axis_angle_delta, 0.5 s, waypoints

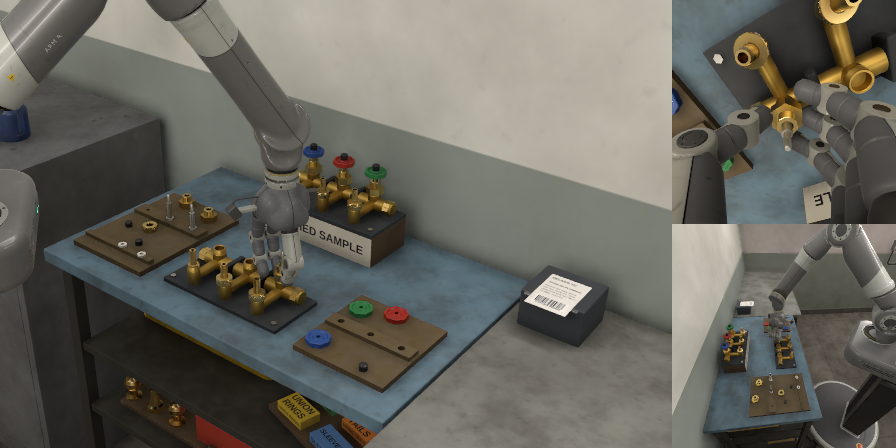R 574 82 71, 0 0 -100, -16 99 0, 27, tips 0 -23 175, 30 18 176, 0 27 178, -30 16 176. Base. Camera 324 -1283 917, 22 85 -48, 97 -24 2

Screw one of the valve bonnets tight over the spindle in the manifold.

position: -0.2 0.0 0.0; rotation: 0.00 0.00 -1.00 61.0; gripper: 1.2; thumb: 0.0 1.1 -0.4; index: 0.0 -0.1 0.0; middle: 0.0 -1.5 -0.4; ring: 0.0 -0.2 0.0
base: 0.0 0.0 0.0
